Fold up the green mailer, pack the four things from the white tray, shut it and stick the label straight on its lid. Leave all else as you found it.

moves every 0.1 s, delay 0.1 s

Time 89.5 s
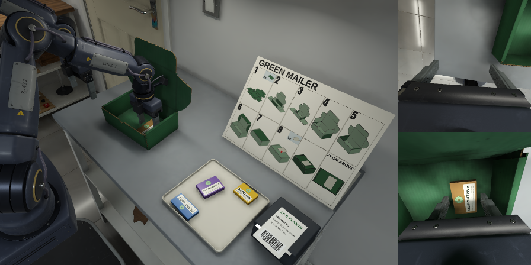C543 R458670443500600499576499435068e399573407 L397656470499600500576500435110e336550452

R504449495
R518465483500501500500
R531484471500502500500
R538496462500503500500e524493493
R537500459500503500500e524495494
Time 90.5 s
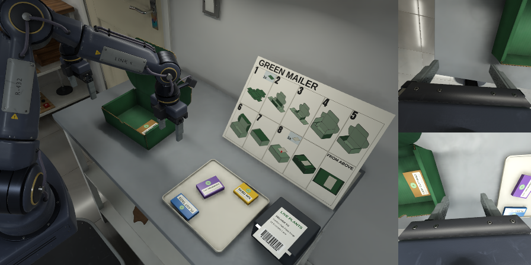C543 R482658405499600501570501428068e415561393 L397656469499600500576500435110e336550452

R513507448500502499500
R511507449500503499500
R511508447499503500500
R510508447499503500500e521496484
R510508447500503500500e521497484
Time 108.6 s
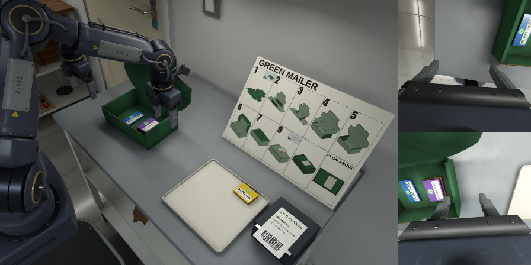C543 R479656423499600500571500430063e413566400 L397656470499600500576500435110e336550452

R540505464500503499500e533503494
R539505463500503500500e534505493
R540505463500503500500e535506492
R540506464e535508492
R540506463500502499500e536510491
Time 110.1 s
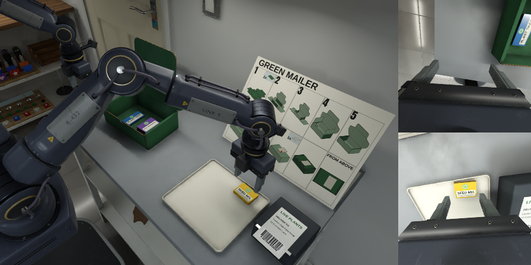C543 R535666371500600500563500422063e461583381 L397656469499600500576501435110e336550452

hold
hold
R500504500500500500512
R500509499
R500511499
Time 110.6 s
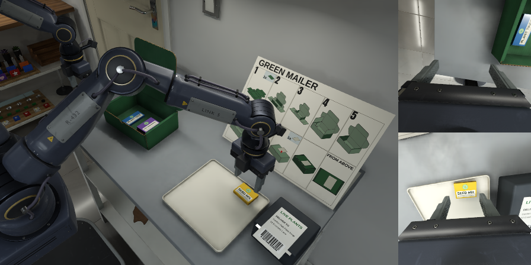C543 R535668372500600500563500422070e461584381 L397656469499600500576501435110e336550452

R500510499
R501510499
R501512499
R500516499
R499518499501501500500
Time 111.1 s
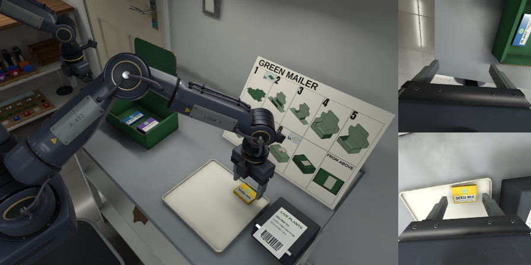C543 R536673371500600500563500422075e463587381 L397656469499600500576501435110e336550452

R499515500
R499510500500500500500
hold
hold
hold
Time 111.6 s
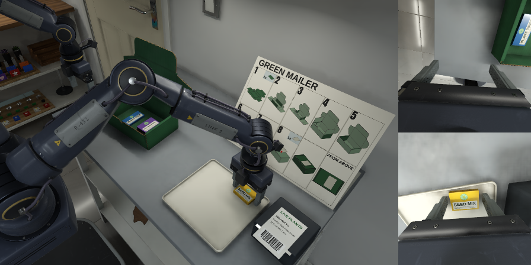C543 R536679371500600500562500422075e465589381 L397656469499600500576501435110e336550452

R499499500500500500477
hold
hold
hold
hold
hold
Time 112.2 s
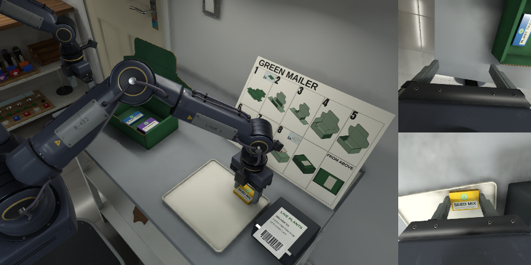C543 R536679371500600500562500422059e465589381 L397656469499600500576501435110e336550452

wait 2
R499489499500500499490
R499471500e493488500
R492460506500499500500e486481503
R480462516500498500500e478476508
R469473525500498500500e470475514
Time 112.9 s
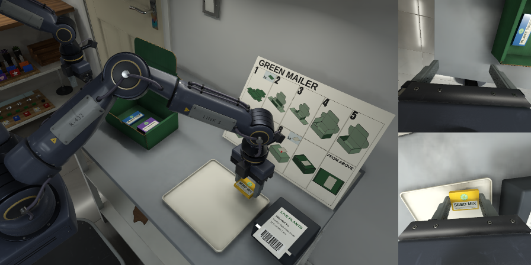C543 R534668373500600500563500422059e458581383 L397656469499600500576501435110e336550452

R461483532500497500500e465478518
R459490535500497501500
R457492537500496501500
R457491537500496500500
R457491536500497500500e462488515
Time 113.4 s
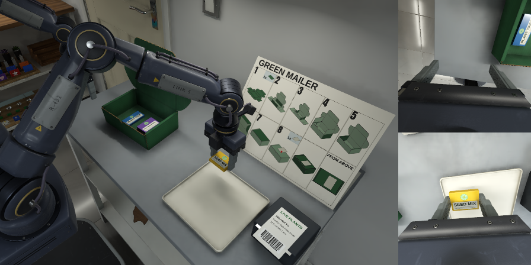C543 R514660391500600500567500426059e439570391 L397656469499600500576501435110e336550452

R457492535500497500500e463491515
R457494536500497501500e464493512
R457494537500497500500e465494510
R458494536500497500500e466496509
R457494537500497500500e466497508
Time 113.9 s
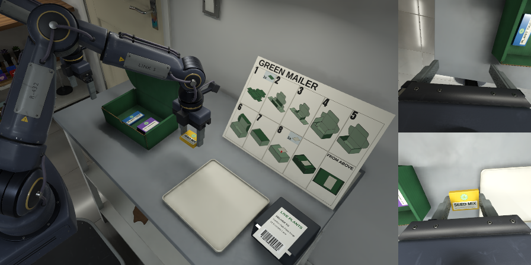C543 R492657411501600500571500430059e419566397 L397656469499600500576501435110e336550452

R457495536500498501500e468500507
R458496536500498501500e469502507
R457497536e470503507
R457498536500498500500e471504506
R457498536e472506506
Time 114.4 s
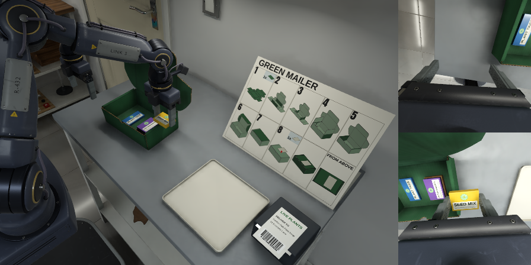C543 R469655431500600500574500432059e402566401 L397656470499600500576501435110e336550452

R459499536e474508506
R458499536e475510507
R458501535501499500500e477511507
R459503535e480512507
R468513527e486515509
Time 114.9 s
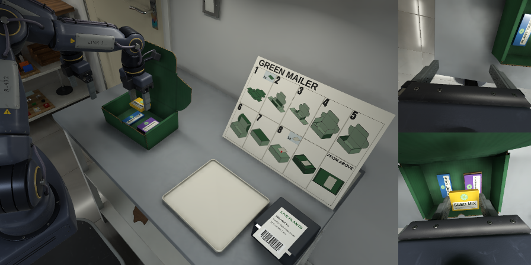C543 R447655451501600500575499434059e389572405 L397656470499600500576501435110e336550452

R481529515e493518513
R493541505e500519514
R499545500e504519514
R500537499e504517512
R500522499500499500500e503511508
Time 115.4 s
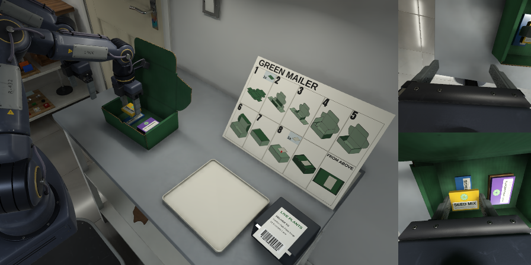C543 R441673458500600500575500434059e388581411 L397656470499600500576500435110e336550452

R500508499
R500502498
hold
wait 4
R501499498
hold
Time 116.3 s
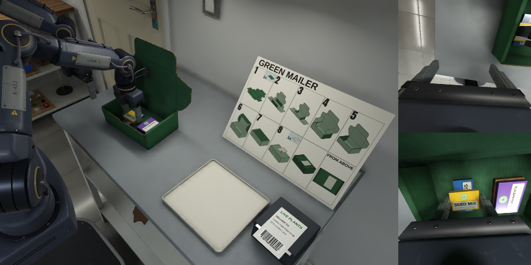C543 R440677458500600500576500434059e388582412 L397656470499600500576500435110e336550452

hold
hold
R500499499500500500515
hold
hold
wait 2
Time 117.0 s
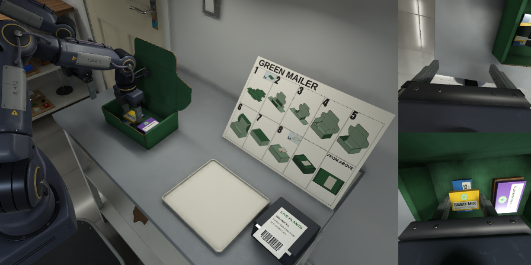C543 R441677458500600500576500434073e388582412 L397656470499600500576500435110e336550452

hold
R500487499
R500465499
R503449496501500501500e499478485 L509499491
R509448492502500501500 L525500478
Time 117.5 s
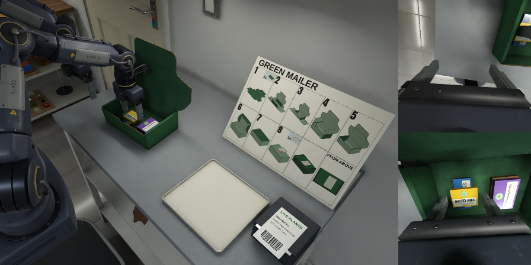C543 R441668458500600500575500434074e387576408 L397656469499600500576500435110e337550452

R521462484504501502500 L538500468
R534480475506501502500 L543500464500500499500
R543494468507501503500e530483488 L543500464
R546498467508501503500e535485488 L542500464
R546498467508501503500e538487487 L539504467
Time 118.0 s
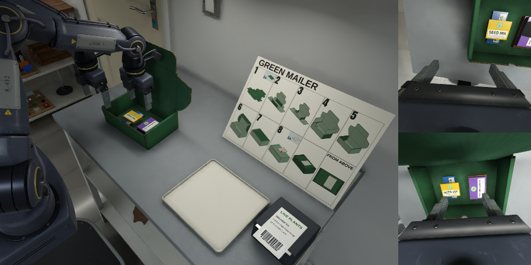C543 R456654446496599510574509434074e399565400 L417656453500600500576500435110e354553451

R545497467508500503500e540488486 L534512470500501499500
R546497467508500503500e543491485 L524516479
R546498469508501503500e544495484 L511513490
R547497471509502503500e545499484 L502510497
R548496475509501502500 L499509500
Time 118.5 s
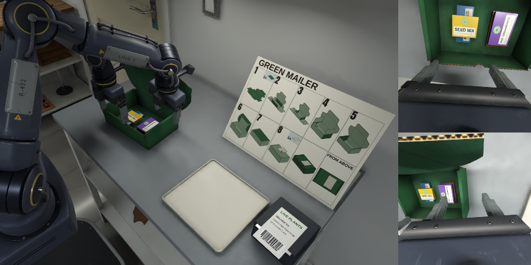C543 R481654429491596525573523435074e422561391 L429662442500600500575500434110e366557449

R549496485510501502500 L498508500500500500500
R552496499512502503500 L498509500
R545495518513503502500
R534494537512504501500e527523505
R518495539509503500500e514519509
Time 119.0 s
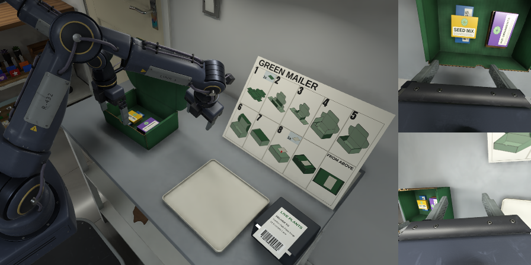C543 R506651428489589544569539439074e443569387 L429662442501600501575500434110e366557449

R506497522e505509505
R501498507502501499500e500502501
hold
hold
hold
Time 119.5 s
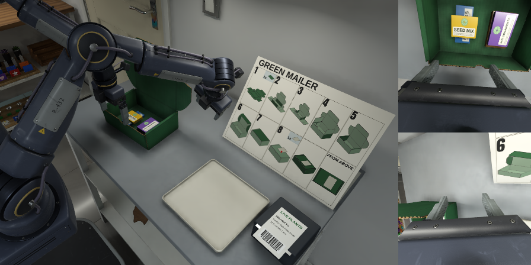C543 R509651437490586550568542440074e445572388 L429662442501600501575500434110e366557449

hold
R498499501
hold
hold
hold
R493499502 L499510500
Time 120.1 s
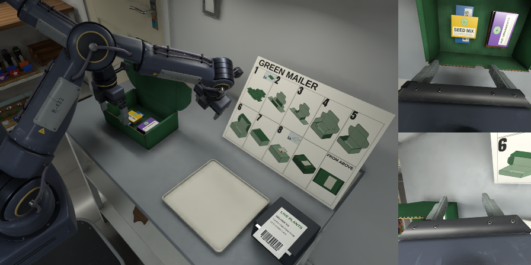C543 R509651437490586550568542440074e444572388 L429662442501600501575500434110e366557449

R486499504 L499511500
R482499505
R482499503500499500500
R477500494501499499500
R470500485502501498500e478477489 L498512499
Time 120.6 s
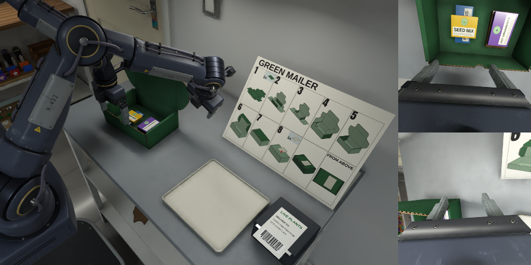C543 R500650435491585551568543441073e439566387 L430662442500600501577500436110e366557449

R465500484503502495500e471473485
R465499489502503492500e468474483
R464497497502504488500e461474483
R466495507502504484500
R471493517501504479500
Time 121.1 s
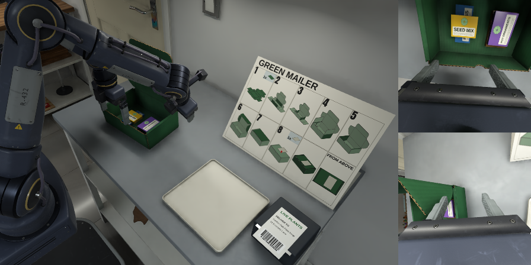C543 R483649434512583555572531438074e421553379 L430663442500600501577500436110e367557449

R478492524499504476500
R485492531498503476500
R492494535498501478500
R498496527498500486500
R502498518499500493500
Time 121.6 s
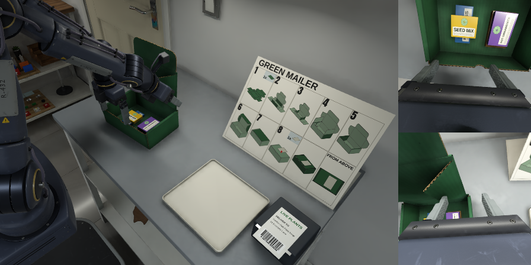C543 R478646448541576551576504435074e404553384 L430662442501600501577500436110e367557449

R504499512500500497500
R504500510500500497500
R502500506
hold
hold
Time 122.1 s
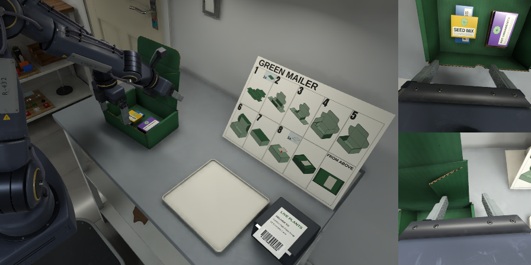C543 R480646452544574551575500434074e403555387 L430662442501600501577500436110e367557449

hold
R497501486497499508536e498500500 L498512499499502500482
R493503471494498517500e500498497 L497510499
R490505462490498519500e500499498 L497505500
R485506462487498518500e498501501 L497499501499501500500
R477507465484498516500e491504507 L496492501
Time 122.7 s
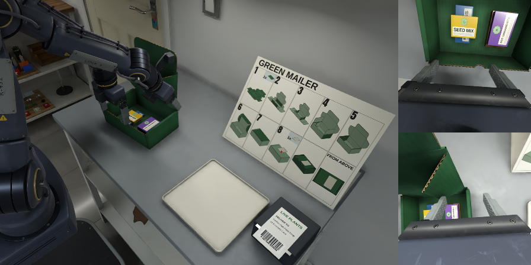C543 R475648439522588542576511436094e402554386 L429662442500600501576500435099e366557449

R471508468481498513500 L495486504
R464509477481498510500 L484483516500500497500
R458511485482499509500 L473483530500499495500
R453511495484500507500 L469486540499499493500
R455512501486500505500e470516514 L474491544498500492500
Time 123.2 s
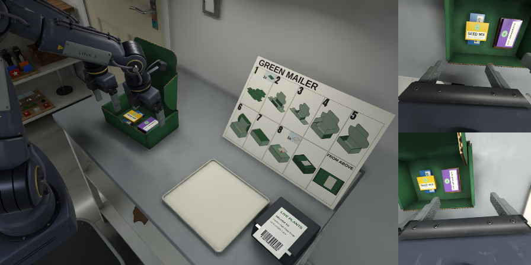C543 R456653429504599513576506435110e391559392 L420655454507600499576494436092e351553452

R460518504489499503500e474518515 L478496547498500491500
R467524503491499503500e481517515 L481498550499499490500
R482520501 L484498549499499489500
R494514500 L486499551498499489500
R499510499500500500500 L490499552498498489500
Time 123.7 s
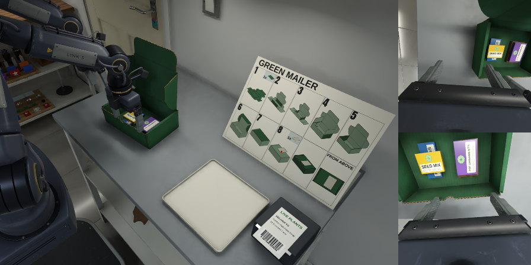C543 R443662431500600500576500435109e383565398 L411653483527596495574476437092e335554458

R500509499 L496499550499498489500
R500510499 L506498552500498488500
L517496549500498487500e497522526
L531496540501497488500e505522525
L539495532502496489500
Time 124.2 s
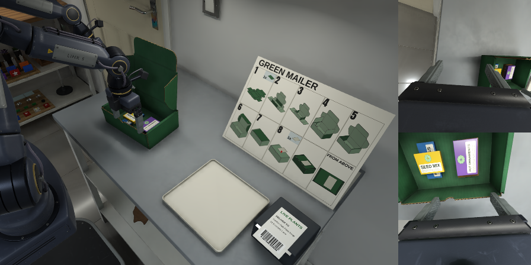C543 R443662431500600500576500435109e383566398 L419652508547588496570460441092e333563470

L529496517
hold
L502499499501500499500
hold
hold
